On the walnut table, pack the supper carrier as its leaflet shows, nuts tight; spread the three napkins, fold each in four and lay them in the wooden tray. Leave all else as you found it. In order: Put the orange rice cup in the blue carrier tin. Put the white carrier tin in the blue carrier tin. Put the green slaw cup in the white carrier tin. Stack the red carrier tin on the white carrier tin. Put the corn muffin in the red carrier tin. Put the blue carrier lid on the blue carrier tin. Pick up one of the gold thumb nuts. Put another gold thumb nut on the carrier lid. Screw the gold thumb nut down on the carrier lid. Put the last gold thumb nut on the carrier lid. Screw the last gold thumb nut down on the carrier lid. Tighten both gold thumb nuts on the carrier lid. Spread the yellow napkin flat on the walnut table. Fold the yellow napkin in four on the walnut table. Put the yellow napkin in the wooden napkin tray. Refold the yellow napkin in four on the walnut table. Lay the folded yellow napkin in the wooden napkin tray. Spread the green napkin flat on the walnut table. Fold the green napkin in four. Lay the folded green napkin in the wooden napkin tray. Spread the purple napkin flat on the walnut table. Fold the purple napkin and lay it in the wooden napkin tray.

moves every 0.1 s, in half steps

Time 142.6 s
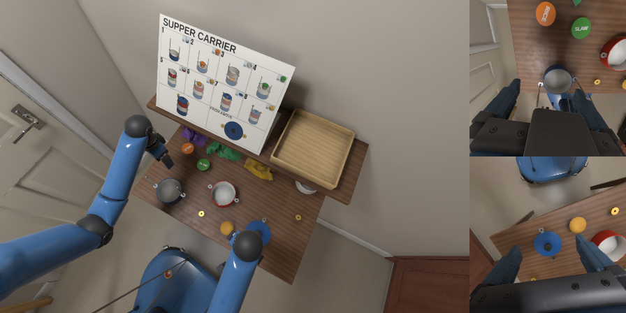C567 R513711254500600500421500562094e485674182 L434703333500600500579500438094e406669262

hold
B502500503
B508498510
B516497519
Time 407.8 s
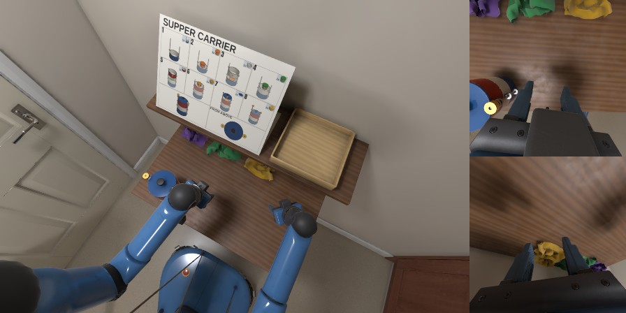C567 R548724293488591540404500471050e522683197 L477712302515594530580506440050e417685230

R501536498e500540500 L500536500e500540500
R500538500e500540500 L500538500e500540500
R500538500e500540500 L500538500e500540500
R498540499e500540500 L498540499e500540500
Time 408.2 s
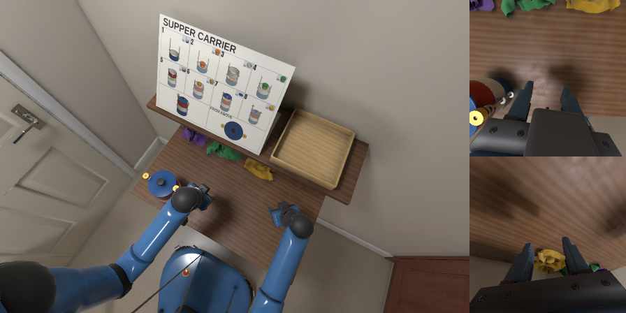C567 R548734293488591540404500471050e522692197 L477722302515594530580506440050e417694230

R498538499e500540500 L498538499e500540500
R500528500e501540503 L500528500e503540504
R500514500e501526503 L500514500e505528504
hold
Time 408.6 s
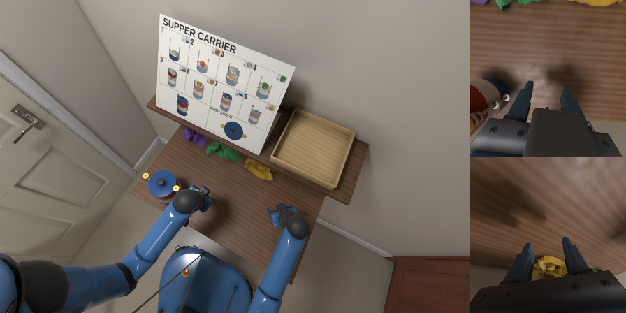C567 R548740293488591540404500471050e522700197 L477728302515594530580506440050e418702230

hold
hold
hold
R501502507
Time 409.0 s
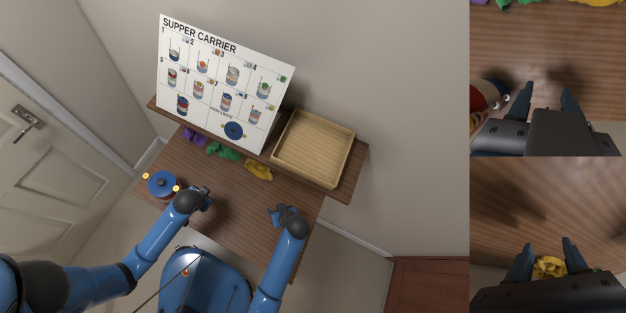C567 R548740293488591540404500471050e522700197 L477728302515594530580506440050e418702230

R502504514
R503506528
R503508541500500500496
R502510552
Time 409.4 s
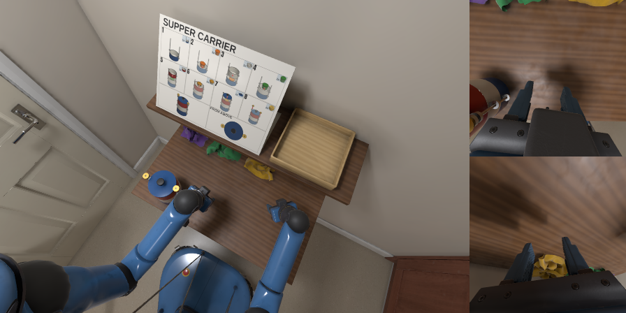C567 R548741297488591540404500471050e524699202 L477728302515594530580506440050e418702230

R502510558500500500494
R503510561
R504512562
R503512561
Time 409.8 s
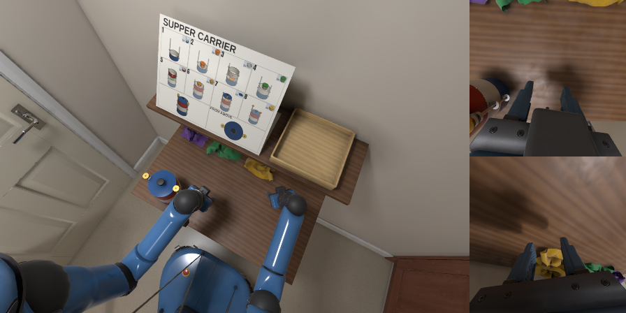C567 R549744312488591540404500471044e527695214 L477728302515594530580506440050e418702230

R503510559501500498496
R504510553
R502508543
R502504529
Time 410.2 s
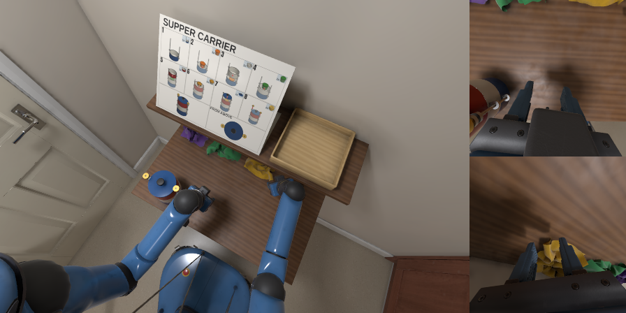C567 R550747324488591540404500471040e530689225 L477728302515594530580506440050e418702230

R500502518
L501498498
hold
hold
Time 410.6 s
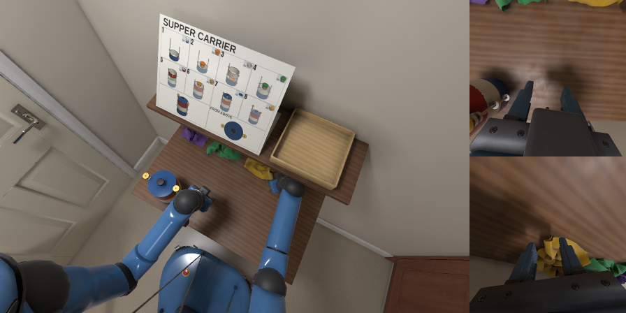C567 R550747326488591540404500471040e530688227 L477728302515594530580506440050e418702230

hold
R500506504
R499512506500500500497
R496520509
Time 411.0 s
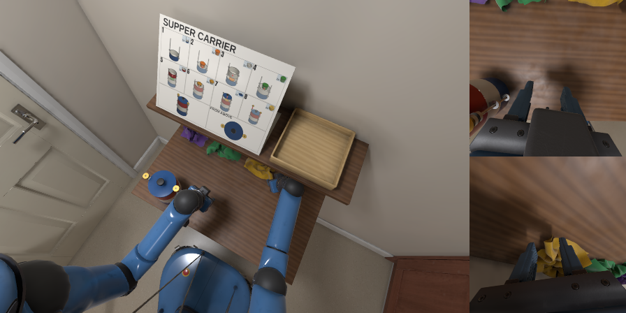C567 R550748327488591540404501471040e530687228 L477728302515594530580506440050e418702230

R495526511
R497528512
R497524512
R496520509
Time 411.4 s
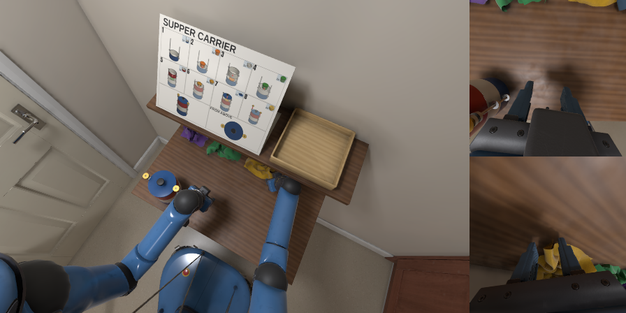C567 R549754329488591540404500471037e531685231 L477728302515594530580506440050e418702230

R497514505
R499506502
R500502500
hold
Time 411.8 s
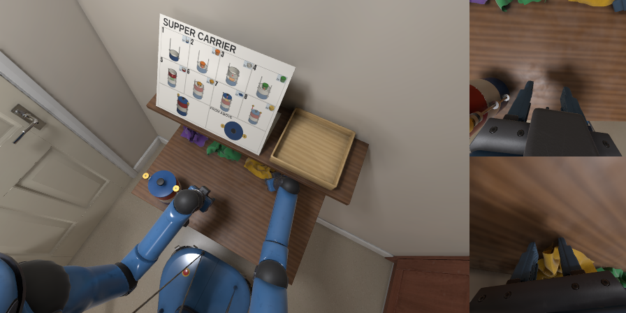C567 R548757330488591540404501471037e531684233 L477728302515594530580506440050e418702230

hold
R500500500500500500492
hold
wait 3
R500498500500500500492
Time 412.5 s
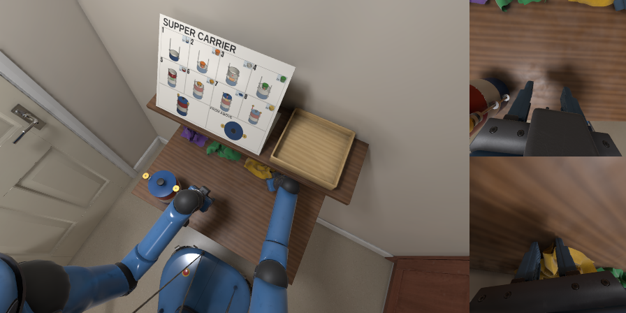C567 R548757330488591540404501471029e531684233 L477728302515594530580506440050e418702230

hold
R500500500500500500492
hold
R500498500500500500495
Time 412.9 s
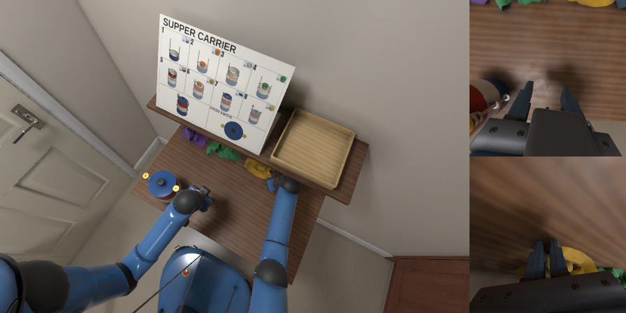C567 R548757330488591540404500471013e531684233 L477728302515594530580506440050e418702230

hold
R499500497500500500497
hold
R500500500
